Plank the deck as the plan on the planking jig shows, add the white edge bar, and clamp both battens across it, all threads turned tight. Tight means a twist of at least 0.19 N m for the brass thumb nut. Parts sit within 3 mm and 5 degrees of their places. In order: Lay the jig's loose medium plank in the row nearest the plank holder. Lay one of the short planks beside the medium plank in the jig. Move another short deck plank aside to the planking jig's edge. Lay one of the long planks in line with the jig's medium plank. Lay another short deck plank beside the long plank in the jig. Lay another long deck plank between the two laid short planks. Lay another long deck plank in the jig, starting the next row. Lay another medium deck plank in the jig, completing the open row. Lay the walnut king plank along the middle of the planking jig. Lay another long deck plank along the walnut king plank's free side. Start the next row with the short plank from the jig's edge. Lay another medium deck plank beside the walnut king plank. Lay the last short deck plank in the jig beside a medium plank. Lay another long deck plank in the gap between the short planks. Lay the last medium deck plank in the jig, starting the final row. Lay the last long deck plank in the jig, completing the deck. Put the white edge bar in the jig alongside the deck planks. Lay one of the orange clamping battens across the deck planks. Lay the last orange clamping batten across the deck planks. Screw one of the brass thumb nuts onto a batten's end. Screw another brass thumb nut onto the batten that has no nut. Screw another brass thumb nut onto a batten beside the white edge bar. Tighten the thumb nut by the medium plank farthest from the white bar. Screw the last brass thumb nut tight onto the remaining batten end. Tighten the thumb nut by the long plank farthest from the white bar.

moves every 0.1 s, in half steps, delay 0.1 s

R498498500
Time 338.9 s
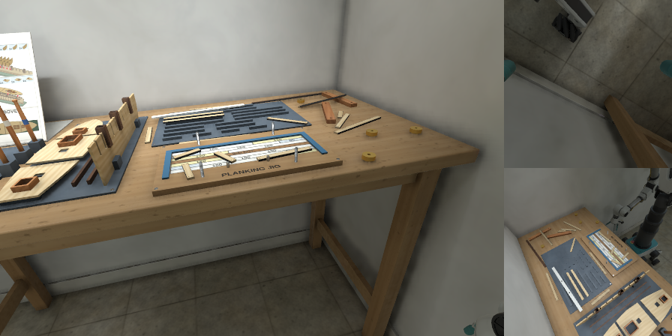C529 R588649309496598518473481594175t500404700i583548700m417548700e597548210

R500476500t500506500i495497500m505497500
R500444500t500512500i490494500m510494500
R500438500t500512500i490494500m510494500
R498458498t500511500i491495500m509495500
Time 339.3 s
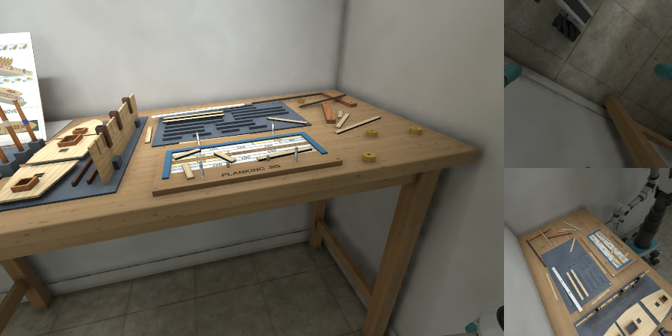C529 R588642309496598519473481594156t500416700i573542700m427542700e598547208

Rt500511500i490495500m510495500
Rt500511500i491495500m509495500
Rt500511500i491495500m509495500
Rt500511500i491494500m509494500
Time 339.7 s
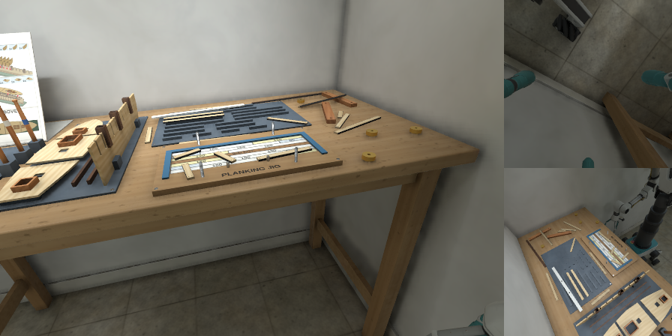C529 R588640308496598518473481594129t500430700i562536700m438536700e598546207

Rt500511500i491494500m509494500
Rt500511500i490494500m510494500
R498496500t500511500i490495500m510495500
Rt500511500i490495500m510495500
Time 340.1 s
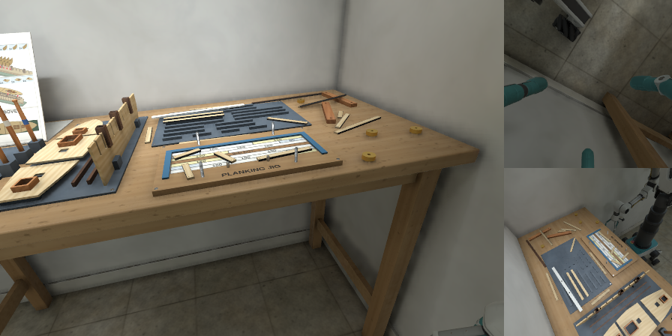C529 R588640309496598518473481594099t500445700i549528700m451528700e598546208

Rt500512500i490494500m510494500
Rt500512500i490494500m510494500
Rt500512500i490494500m510494500
Rt500512500i489494500m511494500
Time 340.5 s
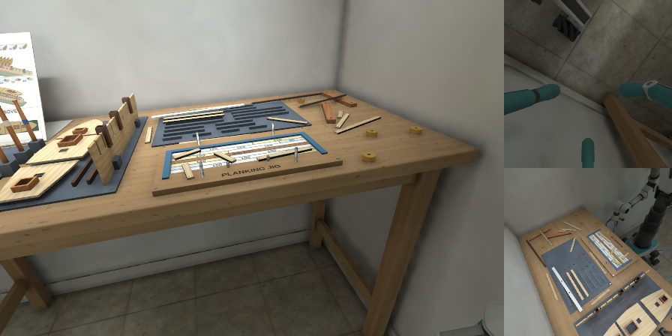C529 R588640308496598518473481594069t500461700i536521700m464521700e598546207

Rt500513500i489494500m511494500
Rt500513500i489494500m511494500 B499501500
Rt500506500i489494500m511494500 B497508503
Rt500504500i495497500m505497500 B492520507
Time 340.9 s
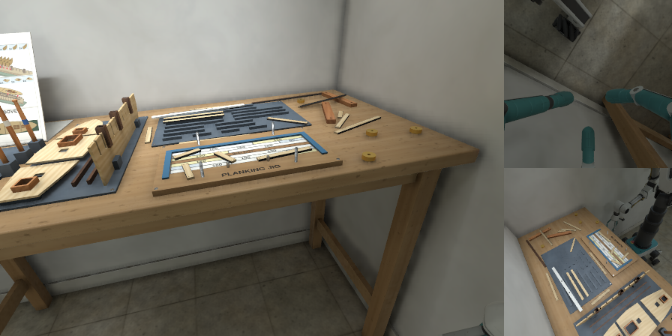C529 R587640308496598518473481594037t500477700i522513700m478513700e597546207

Rt500502499i499499499m501499499 B487533511
Rt500508498i494496498m506496498 B483544514
Rt500501500i498499500m502499500 B480551517
B477556519
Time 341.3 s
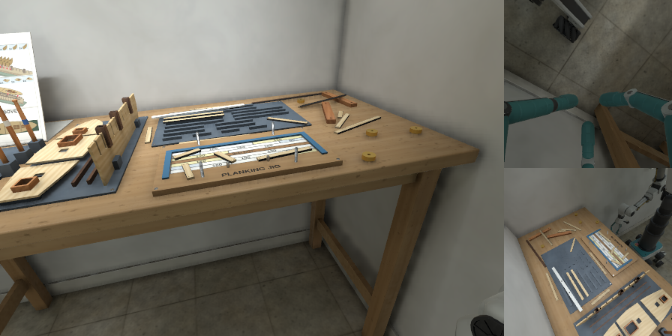C529 R567640301495598518469481593025t500482699i516510699m483510699e580546201

B476557520
R502500500 B476555519
B478551518
B481546516
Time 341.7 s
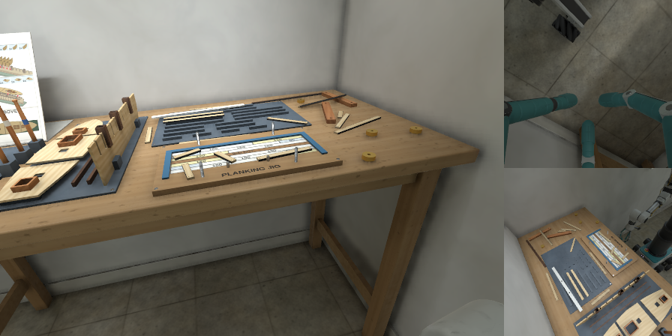C529 R539640290495598518463481591029t500479700i518511700m482511700e560546191

B485538513
B489527509
B494515505
hold
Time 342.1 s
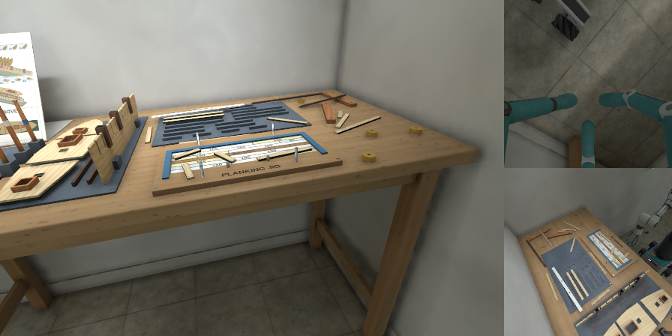C529 R526640284495598518461481590029t500479700i518511700m482511700e550546185

hold
hold
hold
hold
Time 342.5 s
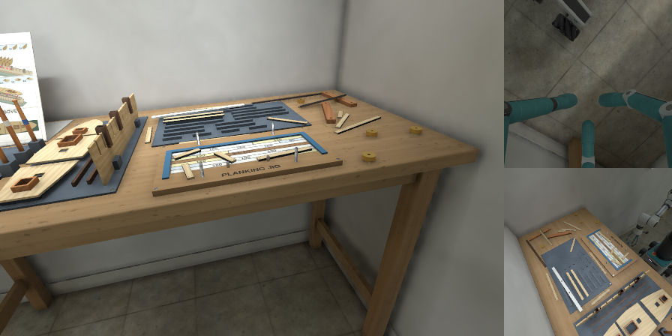C529 R527640284494598518461481590029t500479700i518511700m482511700e550546186

B500500500
R498492500
R500482500e508486501
R500470502e510472503
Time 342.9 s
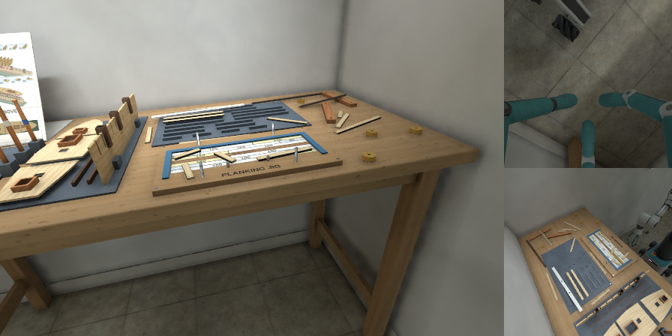C529 R527639284494598518461481590029t500479700i518511700m482511700e550546185

R498456502e512458504
R498446500e510452501
R498436500e512448500
R498436498e510448499
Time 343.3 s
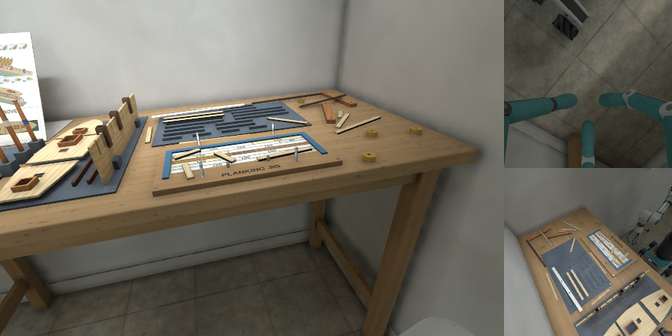C529 R527630285494598518461481590029t500479700i518511700m482511700e552538186

R498442500e510448499
R500446498e508448501
R500448498e506448501
R500446498e506448501
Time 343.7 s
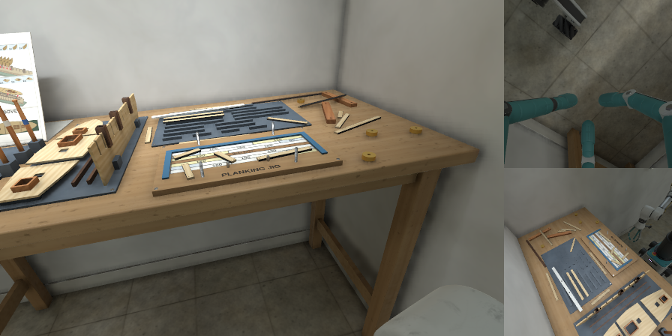C529 R527620285494598518461481590029t500479700i518511700m482511700e553529186

R498446498e506448501
R498446500e506448501
R498448500e506448501
R500448500e506448501
